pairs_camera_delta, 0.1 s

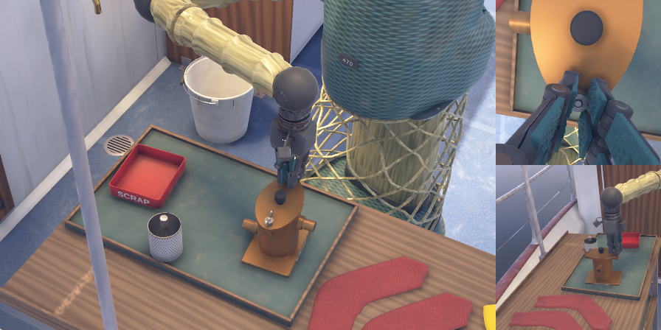R 91 19 1736, 0 71 71, -83 -39 39, 13. Camera 2259, 1 -70 -71

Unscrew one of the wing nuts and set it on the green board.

position x=-2 y=+1 z=+1 rotation rx=+0.1 ry=-18.1 rz=-18.0 grip=-13
